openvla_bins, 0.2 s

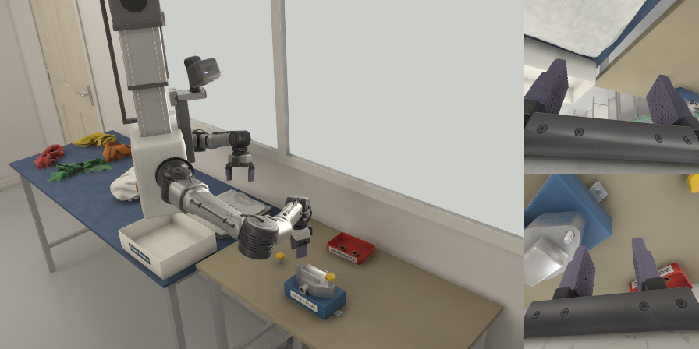R 129 266 1763, 6 90 44, -28 -41 87, 46. L -96 16 2185, 0 99 12, 91 5 -42, 94. Base. Camera 1173, -6 -89 -45

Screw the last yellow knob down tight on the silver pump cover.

107 125 166 123 51 89 125 128 128 128 128 128 128 255 128 128 128
